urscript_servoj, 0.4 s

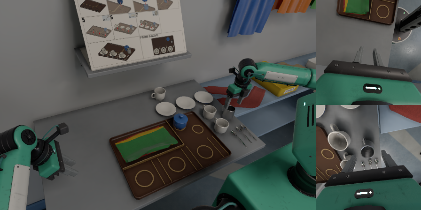R joints 109 60 -102 113 -79 90 -128, 522 -302 103, 0 0 -100, 0 -100 0, 79. L joints 71 90 -56 103 122 -96 -71, 443 487 156, 1 -49 -87, -100 0 -1, 30. Torso joints 477. Base. Camera 0 461 774, 65 -39 -65, -46 -88 8
servoj([1.9046, 1.0390, -1.7799, 1.9746, -1.3869, 1.5753, -2.2255]) # right
rq_move(73) # right
servoj([1.2381, 1.5793, -0.9710, 1.8021, 2.1299, -1.6753, -1.2465]) # left
rq_move(186) # left
set_torso([0.477])
set_base([0.000, 0.000, 0.0000])

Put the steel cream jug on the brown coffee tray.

servoj([1.8951, 1.0407, -1.7801, 1.9768, -1.3938, 1.5664, -2.2518]) # right
set_base([0.000, 0.000, -0.0001])
